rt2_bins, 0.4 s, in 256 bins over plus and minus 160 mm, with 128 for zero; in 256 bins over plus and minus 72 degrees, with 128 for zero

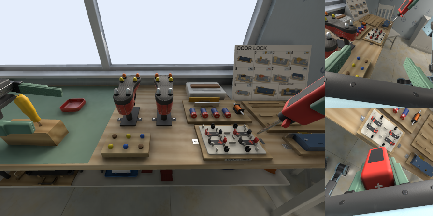R 353 -306 297, 37 -7 -93, 53 -81 27, 42. L 495 167 250, 1 -96 -26, -100 -1 1, 110. Base. Camera 243 -20 396, 79 -17 -59, -22 -98 0

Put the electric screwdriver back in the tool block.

0 128 128 128 128 128 128 181 128 128 128 128 128 128 0 147 181 140
